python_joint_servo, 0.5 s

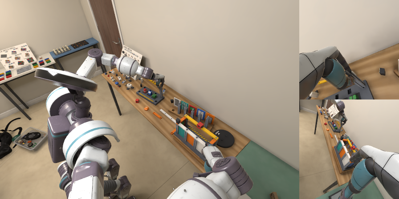R joints 72 122 -49 116 141 -57 -56, 431 -568 344, 0 0 -100, 71 70 0, 119, tips 21 -14 152, 30 130 154, 6 130 154. L joints 127 47 -112 107 50 -66 86, 804 200 160, 7 2 -100, -98 -20 -7, 5, tips 22 -39 153, 24 -74 155, 9 -56 80. Torso joints 442. Camera 105 -689 1065, 39 62 -68, 78 -61 -11
right.servo_j([1.252, 2.132, -0.861, 2.017, 2.455, -0.988, -0.982])
right.gripper.move(0.119)
right.move_thumb(0.021, -0.014, 0.152)
right.move_index(0.030, 0.130, 0.154)
right.move_middle(0.006, 0.130, 0.154)
left.servo_j([2.220, 0.816, -1.955, 1.872, 0.864, -1.149, 1.498])
left.gripper.move(0.005)
left.move_thumb(0.022, -0.039, 0.153)
left.move_index(0.024, -0.074, 0.155)
left.move_middle(0.009, -0.056, 0.080)
torso.move(0.442)

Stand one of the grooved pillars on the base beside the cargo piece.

right.move_middle(0.006, 0.130, 0.155)
left.servo_j([2.206, 0.823, -1.956, 1.880, 0.831, -1.133, 1.507])
left.gripper.move(0.000)
left.move_thumb(0.023, -0.046, 0.151)
left.move_index(0.025, -0.067, 0.153)
left.move_middle(0.009, -0.056, 0.081)
